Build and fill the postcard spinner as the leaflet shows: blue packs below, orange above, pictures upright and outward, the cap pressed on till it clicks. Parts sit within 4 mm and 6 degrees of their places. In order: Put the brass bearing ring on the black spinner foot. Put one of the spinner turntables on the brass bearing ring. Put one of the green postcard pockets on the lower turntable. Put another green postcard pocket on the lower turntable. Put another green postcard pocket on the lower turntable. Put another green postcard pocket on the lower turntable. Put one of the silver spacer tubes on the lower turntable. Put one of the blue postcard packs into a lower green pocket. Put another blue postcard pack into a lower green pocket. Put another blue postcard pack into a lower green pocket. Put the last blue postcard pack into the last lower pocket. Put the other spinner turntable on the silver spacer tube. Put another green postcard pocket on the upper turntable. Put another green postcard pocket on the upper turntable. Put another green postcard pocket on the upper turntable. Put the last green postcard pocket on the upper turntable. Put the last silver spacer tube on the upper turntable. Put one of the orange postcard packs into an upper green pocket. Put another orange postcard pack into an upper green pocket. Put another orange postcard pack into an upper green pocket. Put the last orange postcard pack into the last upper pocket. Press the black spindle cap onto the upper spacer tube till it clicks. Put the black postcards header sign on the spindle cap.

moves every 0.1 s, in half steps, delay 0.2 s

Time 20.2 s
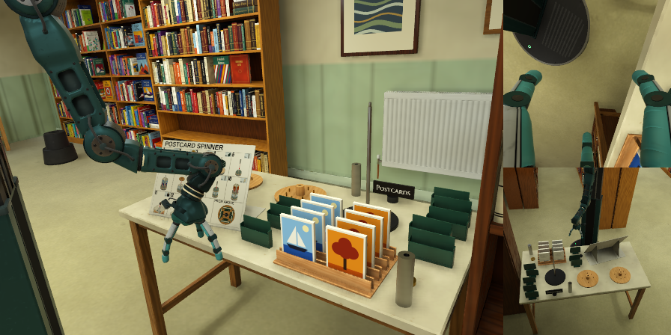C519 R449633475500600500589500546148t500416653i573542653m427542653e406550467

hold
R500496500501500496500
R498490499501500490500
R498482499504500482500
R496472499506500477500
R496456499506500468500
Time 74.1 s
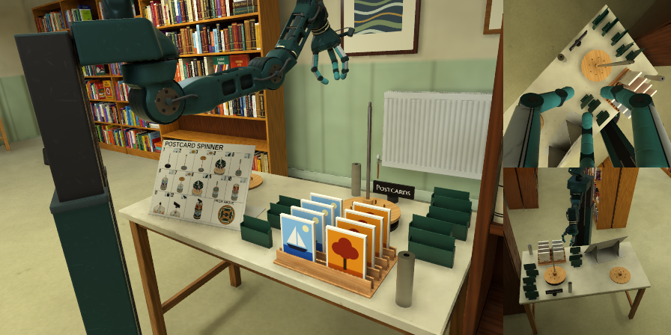C519 R570533548523597488453500412048t500468653i528516653m473516652e508522512

B476502432
B479501440
R500500502 B482501450
R502502504 B486501460
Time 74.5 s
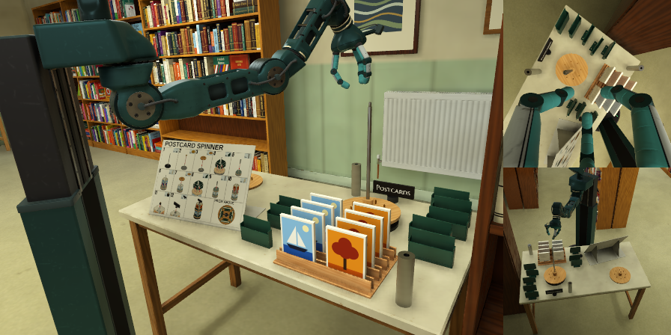C519 R575533513520597484436500423048t500468653i528516653m473516652e508522491

R502502504 B490501471
R500500504 B495500485
R500502506500498500500 B501500495
B510500500
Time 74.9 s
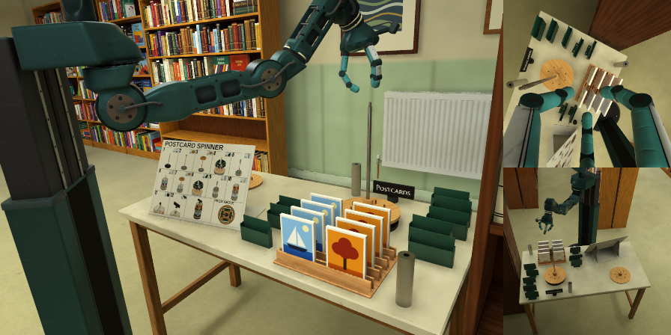C519 R575533499519597482430501429048t500468653i528516653m473516652e506522481

B522500500
B534500499
B544500498
B553500498
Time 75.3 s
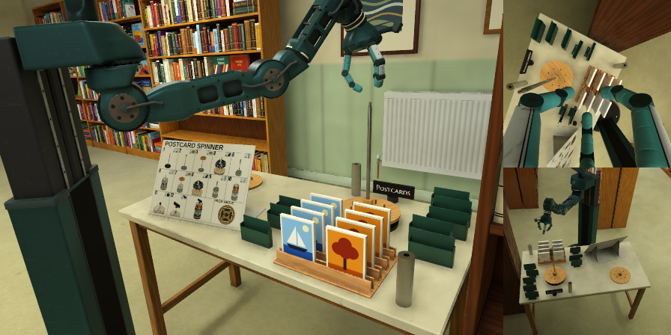C519 R582532500519597482430501428048t500468653i528516653m473516652e514522482

B560500498
B565500499
R502500500 B567500499
B568500499
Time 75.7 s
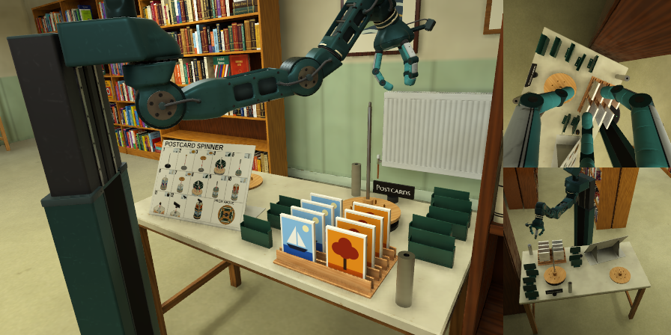C519 R607533499519597482430501429048t500468653i528516653m473516652e538522482

B567500499
B564500499
B559500499
B551500499
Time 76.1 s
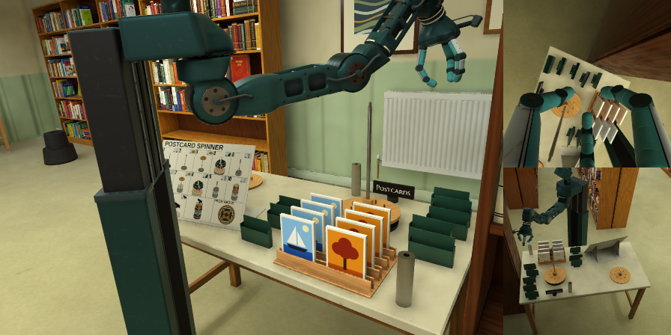C519 R633533499519597482430500429048t500468653i528516653m473516652e566522482

B541500500
B531500500
B520500500
B509500501
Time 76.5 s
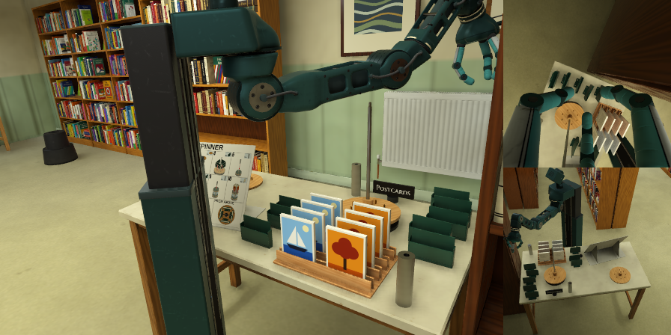C519 R653534499518597482430500429048t500468653i528516653m473516652e585522481

B503500506
B503500516
B505500528
R502502504 B508500539
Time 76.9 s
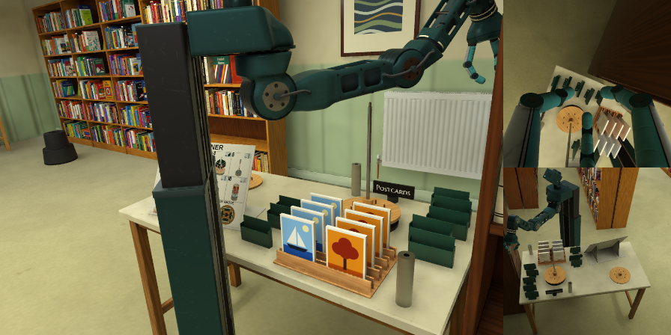C519 R656533501519597483431501428048t500468653i528516653m473516652e587522483

R504504506 B511501548
B514501556
B515501563
B516501570
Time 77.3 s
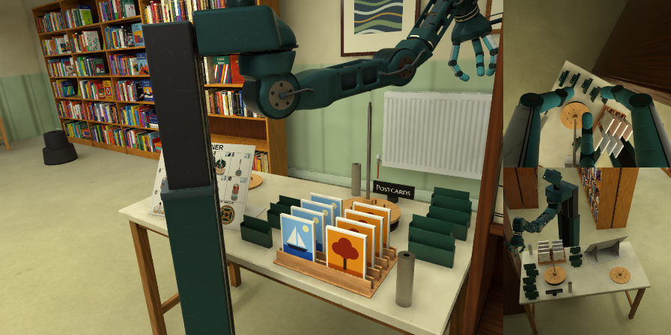C519 R653533524521597485441501419048t500468653i528516653m473516652e587522497

R498500502 B518501576
B519501579
B519502581
B519502582
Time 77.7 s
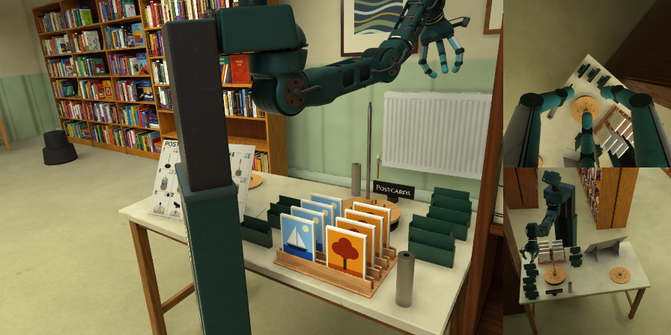C519 R643533555523597490457501410048t500468653i528516653m473516652e583522519

B519502581
B518502578
B517501574
B516501568
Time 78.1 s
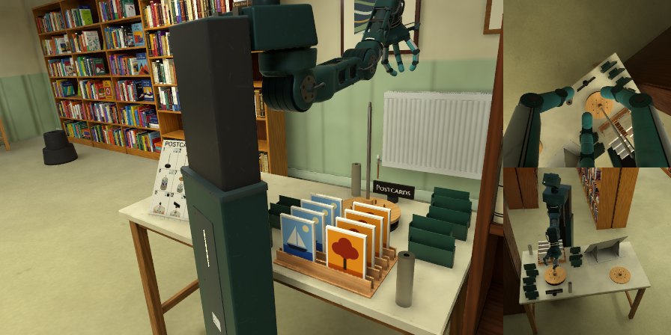C519 R623533591525597495480500402048t500468653i528516653m473516652e573522541

B515501562
B513501554
R501498498 B510501545
B508501535
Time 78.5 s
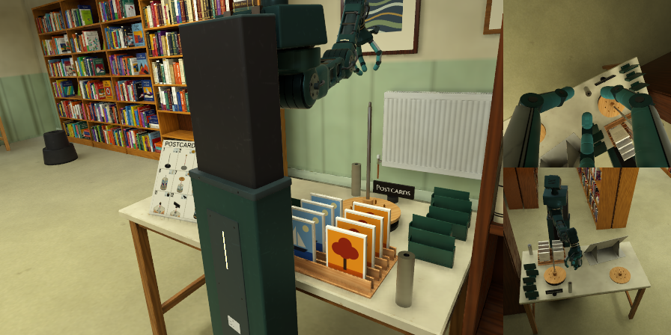C519 R600533616526597500500500400048t500468653i528516653m473516652e562522556

R501498496 B505501524
B503501513
R504500496
hold
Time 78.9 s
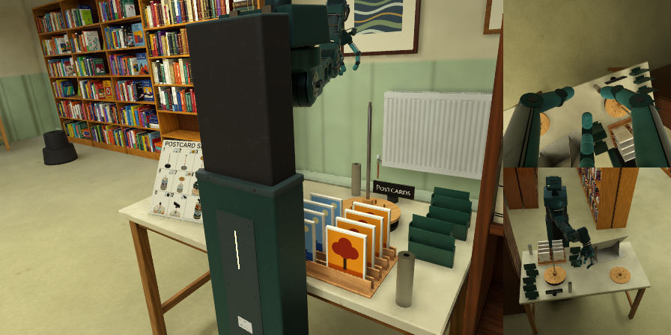C519 R588533626526597503509500400048t500468653i528516653m473516652e557522562

R501500499
hold
hold
R501478499 B500500500
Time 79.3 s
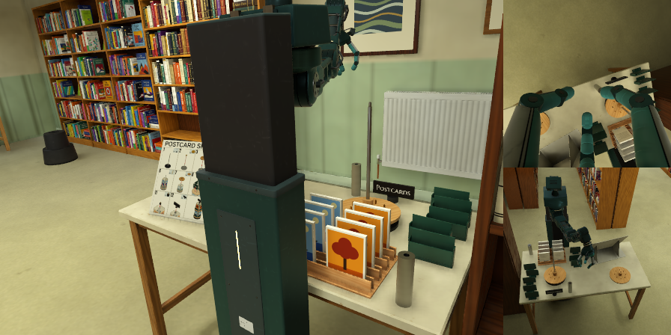C519 R588533626526597503509501400048t500468653i528516653m473516652e557522562

R501454496
R503434492500502500500
R504428484501504501500
R516424473501508501500
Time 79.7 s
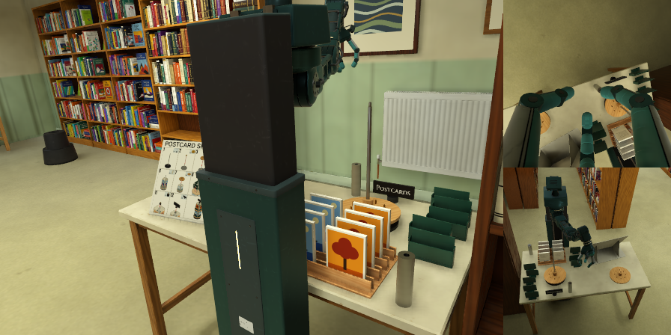C519 R589527625525597503509500400048t500468653i528516653m473516652e557514561

R528430460501514504500
R551454446503522508500
R571484435506526514500
R585506424508524517500
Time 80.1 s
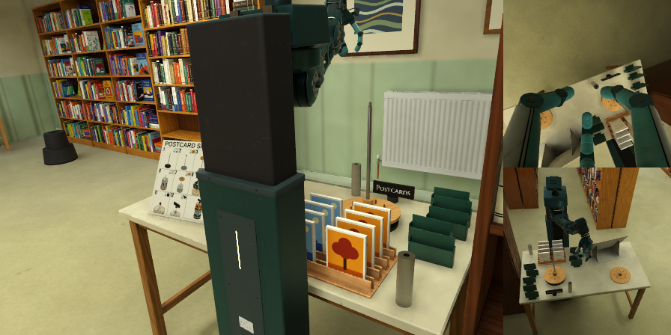C519 R594511617522597501498502400048t500468653i528516653m473516652e560501556

R588516413513522518500
R585520407514516514500
R582522404516512510500
R577524404516510504500
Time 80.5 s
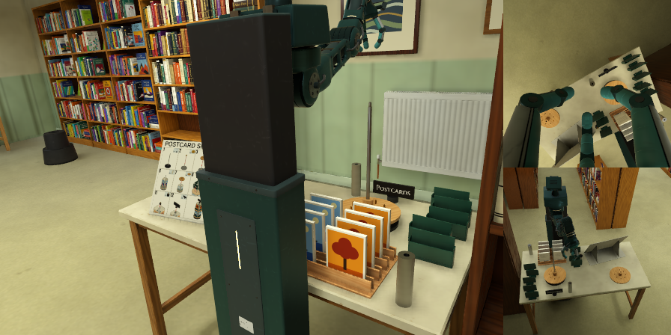C519 R612514600511599508482510402048t500468653i528516653m473516652e577512548

R577528404514510500500
R574534407513512496500
R571542407511514494500
R568548407511516494500
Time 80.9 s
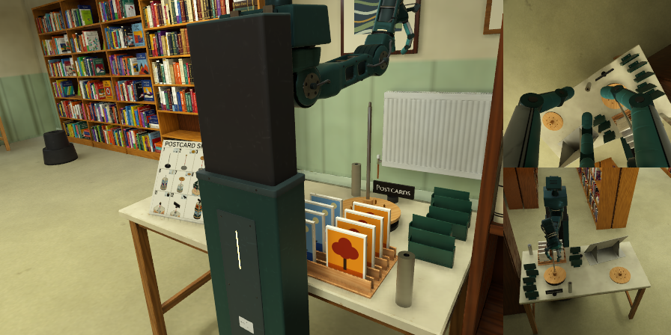C519 R626519582512598517476519405048t500468653i528516653m473516652e592526535

R565550407510516493500
R562558410507518493500
R558566414507520493500
R554576421503522494500
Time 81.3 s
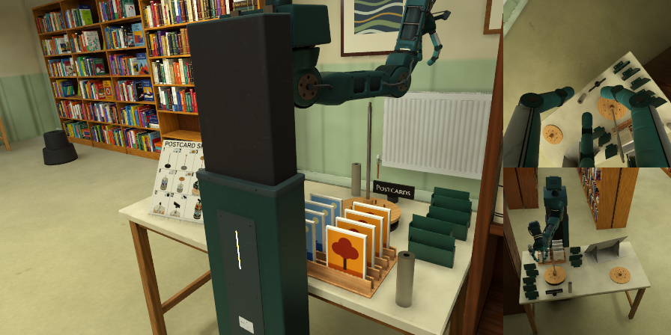C519 R640529563519595523467529410048t500468653i528516653m473516652e600541520

R550586428501522496500
R544598442497522497500
R538606453494520500500
R531612466489518503500
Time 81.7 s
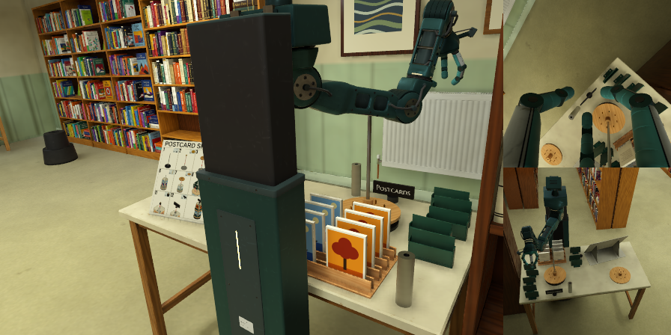C519 R652546546526594523454533417048t500468653i528516653m473516652e600558508

R523618475486516506500
R513622484482514504500
R506622489479512504500
R500622492477508506500
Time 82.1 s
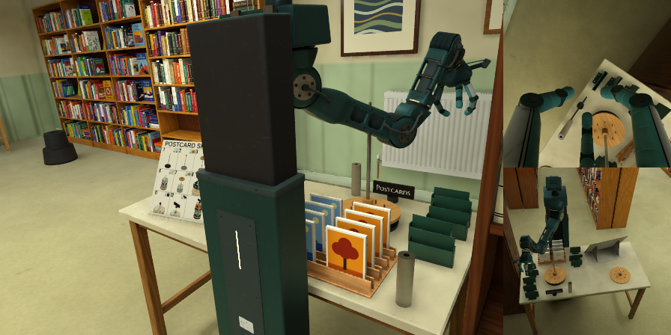C519 R658573539525596509442523422048t500468653i528516653m473516652e593573506

R497622494477506506500
R494622494479504504500
R490616496480502503500
R492600494484500501500
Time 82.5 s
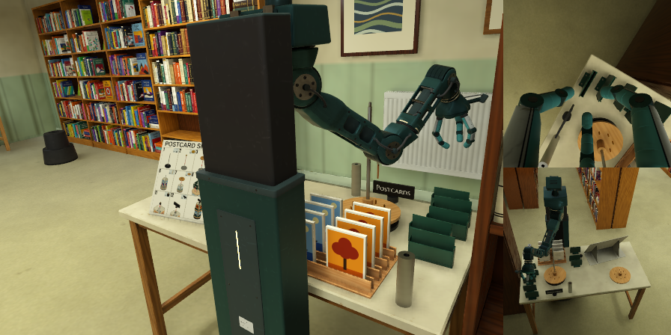C519 R658596537522597494438509422048t500468653i528516653m473516652e585583507

R493582499490500501500
R496562499494500500500
R497546497
R499526499
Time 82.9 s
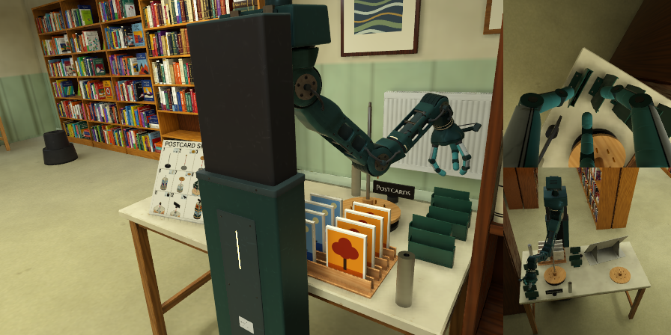C519 R656617536520597484437500422048t500468653i528516653m473516652e579589507

hold
hold
hold
hold
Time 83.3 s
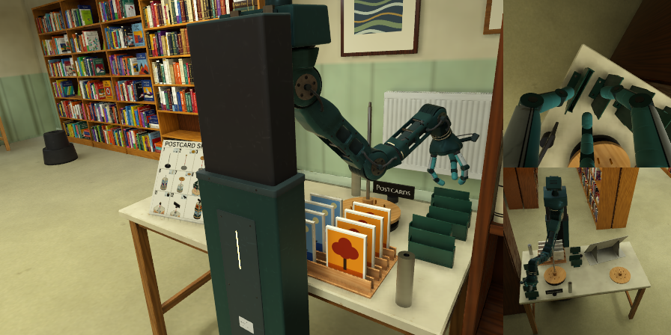C519 R656621535520597484437500422048t500468653i528516653m473516652e577591506

R500512503
R499528504
R497548503
R499560501
R499562501
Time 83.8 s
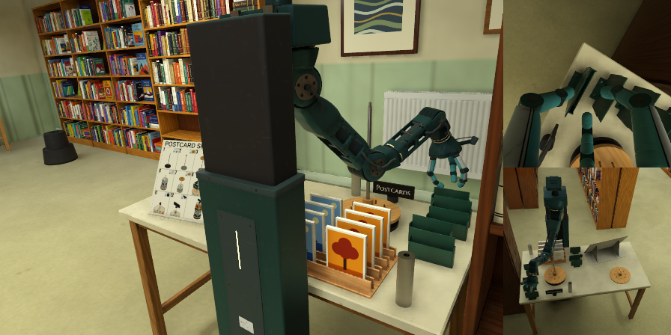C519 R656626536520597484437500422048t500468653i528516653m473516652e576592506

R500554500t500503500i497499500m502499500
R500544500t500503499i496498499m503498499
R500534500t500508498i491495497m509495497
R500522500t500502500i498499500m501499500
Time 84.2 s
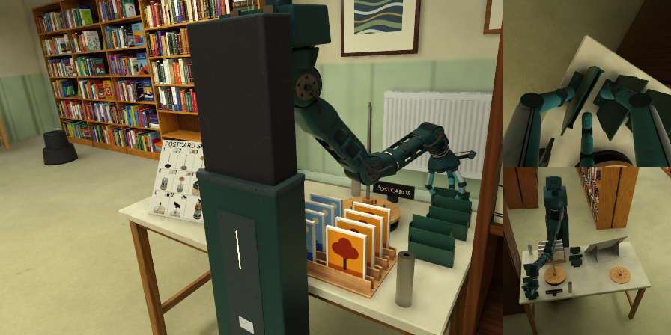C519 R656638536520597484437500422044t500470652i527515652m474515652e574594505

R500514500t500505499i495497499m505497499
Rt500497501i503502502m497502502
hold
R500500500i503502501
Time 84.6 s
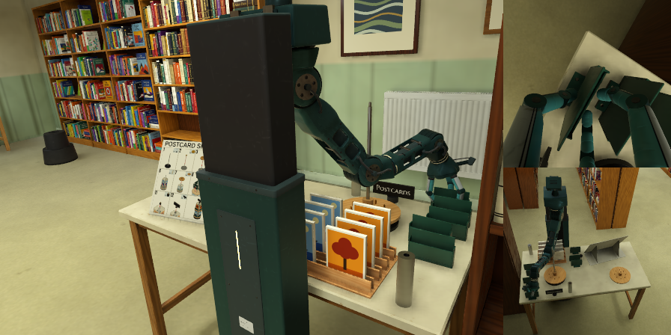C519 R656641536520597484437500422034t500474651i522513651m478513651e573595505

hold
Rt500502500i497498500m502499500
Rt500505500i496497500m504498500
R500502500
Rt500504500i495497500m504498500
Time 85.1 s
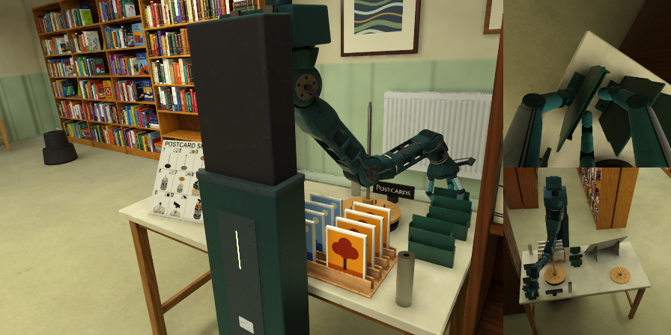C519 R656641536520597484437500422037t500473652i523513653m477513652e573595505

Rt500504500i495497500m504498500
Rt500505500m504498500
Rt500499500i495497500m504497500
Rt500499500i500500499m505497500
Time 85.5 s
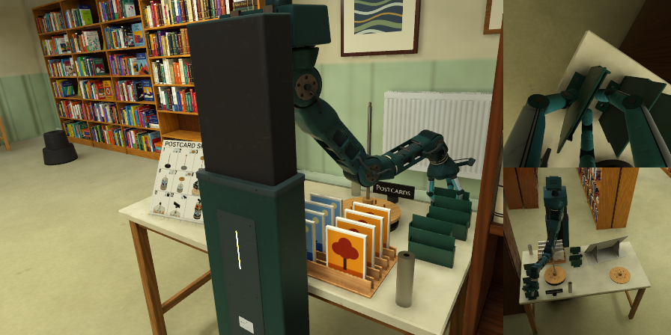C519 R656642536520597484437500422028t500477652i519511653m480511653e573595505

Ri500500499
Rm505497500
Rm506497499
Rm506496499
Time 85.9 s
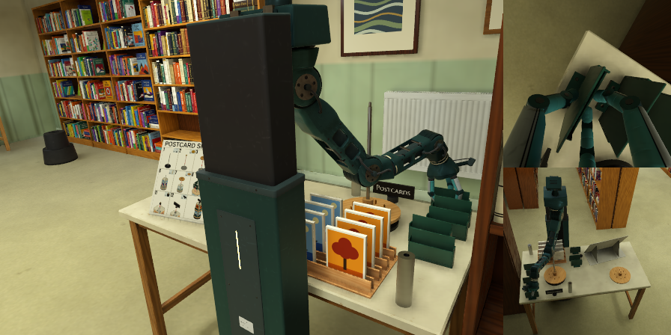C519 R656641536520597484437500422025t500476653i518510652m484509653e573595505

Rt500504499i497498499m505497498
Rt500511496i490494496m511494494
Rt500516493i483490491m517490489
Rt500517492i484491491m518489488
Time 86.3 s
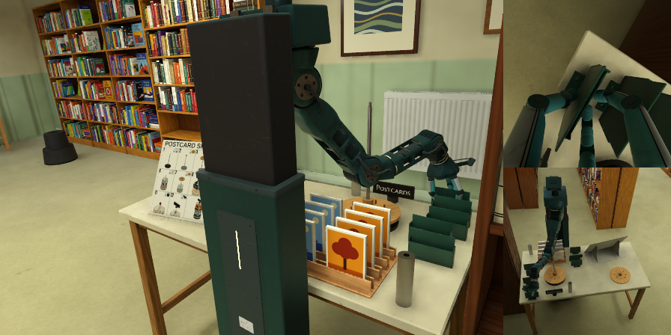C519 R656641536520597484437500422023t500476653i517510652m487508653e573595505

Rt500517492i488493493
Ri491494494m514491490
Ri492494495m513491491
Ri492494495m513490491
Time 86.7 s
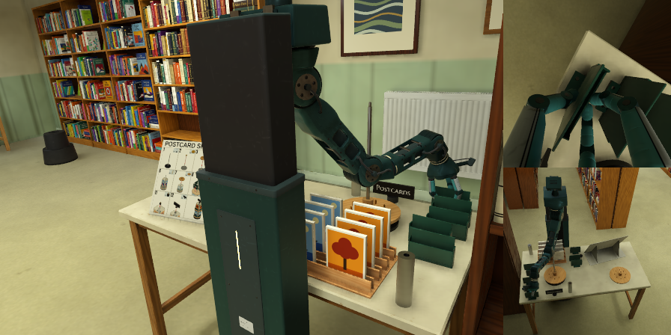C519 R656641536520597484437500422015t500476653i511506649m490506651e573595505

Ri493494495m513490491
Ri493494495m512490491
Ri493493495m512489491
R500494500i493493495m512489491e500492500
R500482500i494493496m511489492e500482500
R500468500i494493496m511488492e500468500
R500456500i494492496m511488492e501458501
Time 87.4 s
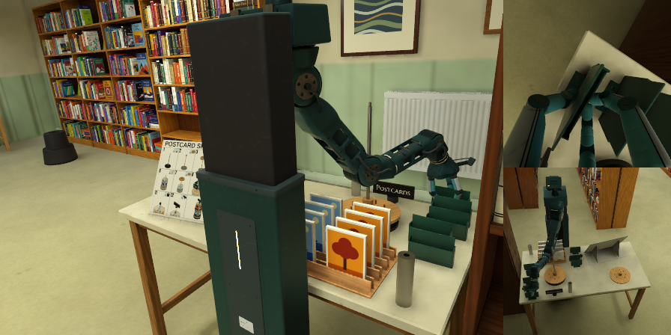C519 R656640536520597484437500422015t500476653i511506649m490506651e573593505

R499446501i494492496m511488492e501454501
R499444501i495492496m510487492e501454501
R500448500t500518492i495492496m510487492e501454501
R500454500i495492496m510487492e501454501
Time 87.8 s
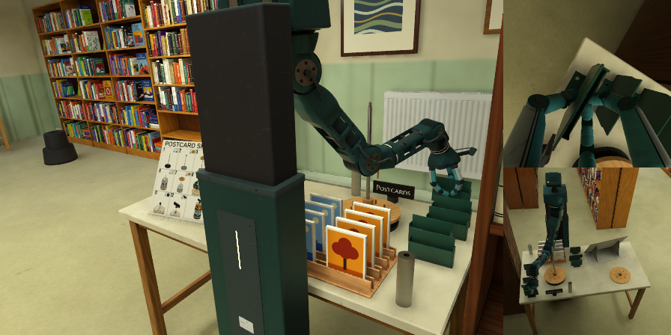C519 R655628536520597484437500422015t500476653i511506649m490506651e573584505

R500456500i495492496m510487492e500456500
R499456499i496491496m509486492e500458500
R499456499i496491496m509486492e500458500
R500458500i496491496m509486492e500456500
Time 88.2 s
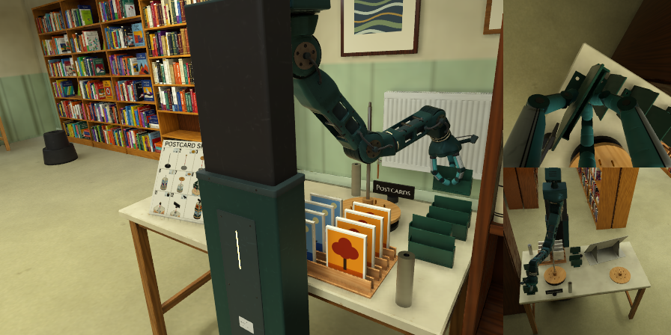C519 R656620536520597484437500422015t500476653i511506649m490506651e573575505

R500456500t500519491i497491496m509486492e501454501
R500456500i497491496m508486492e501454501
R500452500i497491497m508486492e501454501
R500454500i497491497m508486492e501454501
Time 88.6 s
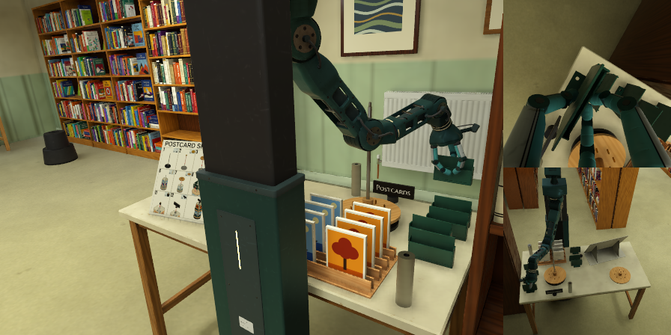C519 R656611536520597484437500422015t500476653i511506649m490506651e573565505

R500458500i498491497m508486492e500456500
R500468500i498491497m508486493e500458500
R499482501i498491497m508486493e500472500
Ri498491497m508486493
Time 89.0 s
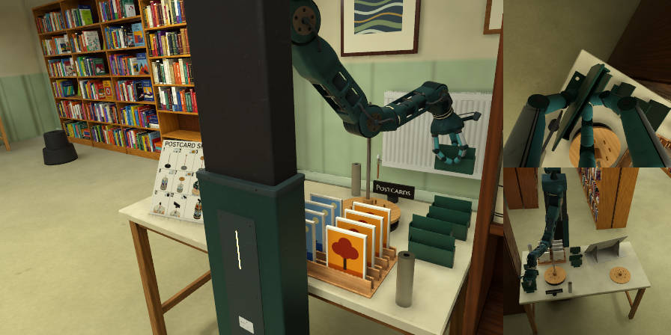C519 R656602536520597484437500422016t500476653i511506650m490506651e573556505

Ri498490497m508486493
Ri499490497m508486493
R500496500i499490497m508486493
Ri499490497m508486493
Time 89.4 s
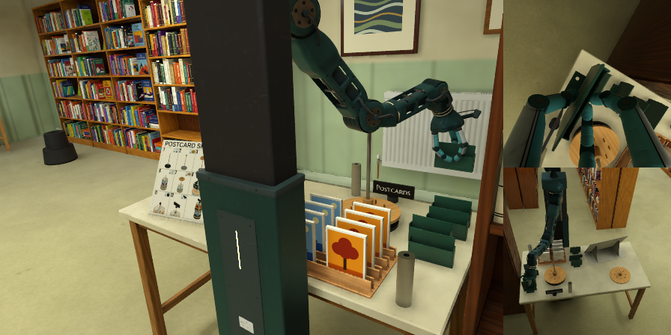C519 R655602536520597484437500422016t500476653i511506650m490506651e573555505

R494498494499498501500i499490497m508486493
R482498487497492503500i499490497m508486493
R466500477496486504500i499490497m508486493
R446506463493478507500i499490497m508486493
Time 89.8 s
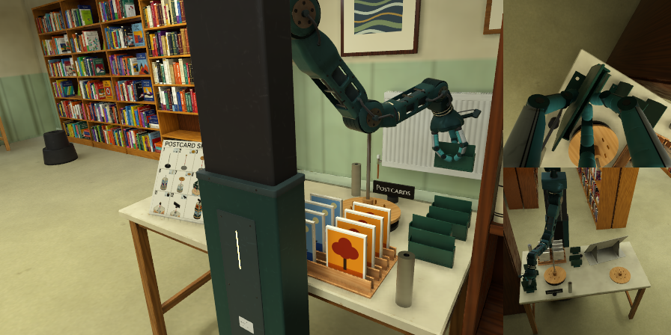C519 R654601535520597484439499421016t500476653i511506650m490506651e572555504

R428512450491470508500i499490497m508486493
R412520438490464510500t500519490i499490497m508486493
R404526432490458510500i499490497m508486493
R401532435491452508500i499490497m508486493
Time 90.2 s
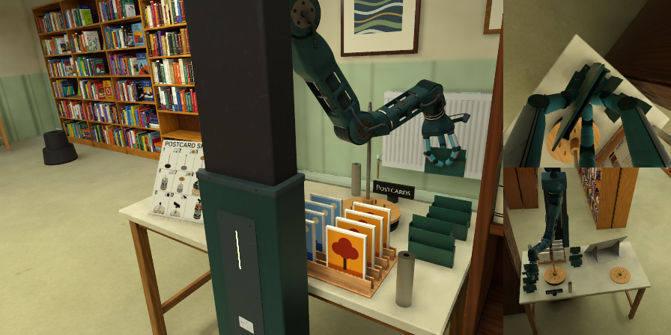C519 R640604525518597482457491410016t500476652i511506649m490506651e562563497

R397536442496450507500i499490498m508486493
R393540449499446507500i499490498m508486493
R391542462504442504500i499490497m508486493
R393544477511440503500i499490497m508486493
